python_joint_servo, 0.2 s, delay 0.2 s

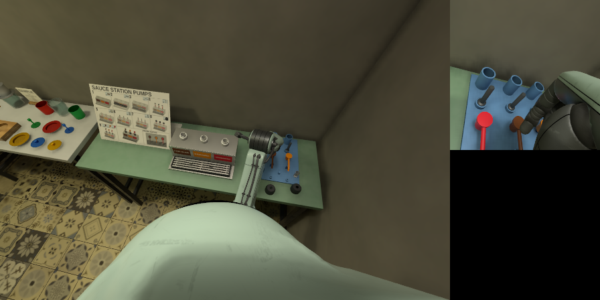R joints 26 9 118 -12 -92 18, 532 -251 142, 1 1 -100, 66 -75 0, 15, tips 19 33 148, 20 80 150, 8 52 89, -13 48 79. Torso joints 637. Base. Head -8 56. Camera 100 -10 845, 55 -8 -83, -14 -99 0
arm.servo_j([0.458, 0.155, 2.065, -0.218, -1.610, 0.313])
arm.gripper.move(0.015)
arm.move_thumb(0.019, 0.033, 0.148)
arm.move_index(0.020, 0.080, 0.150)
arm.move_middle(0.008, 0.052, 0.089)
arm.move_ring(-0.013, 0.048, 0.079)
torso.move(0.637)
base.move(0.000, 0.000, 0.000)
head.move(-0.141, 0.977)

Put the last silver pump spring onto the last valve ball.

arm.servo_j([0.680, 0.142, 1.991, -0.094, -1.492, 0.146])
arm.move_thumb(0.019, 0.032, 0.148)
arm.move_middle(0.007, 0.053, 0.089)
arm.move_ring(-0.013, 0.048, 0.080)
